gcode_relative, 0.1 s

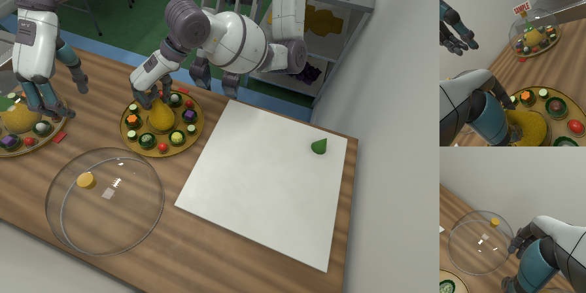R 840 -54 237, 0 0 -100, 100 9 0, 48, tips 21 24 153, 34 92 155, 9 92 154. L 690 40 105, -1 0 -100, -77 63 0, 16, tips 22 -32 153, 24 -82 154, 9 -56 79. Base. Camera 1049 360 624, -47 -15 -87, -35 94 3

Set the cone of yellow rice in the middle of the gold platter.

T1 G91 G1 X0.0 Y0.0 Z0.0 A0.0 B0.0 C0.0 S48.2
T2 G91 G1 X0.0 Y-0.1 Z-3.0 A0.0 B0.0 C0.0 S1.6
T2 M100 (thumb) -1.0 9.0 2.0
T2 M100 (index) -1.0 -9.0 2.0
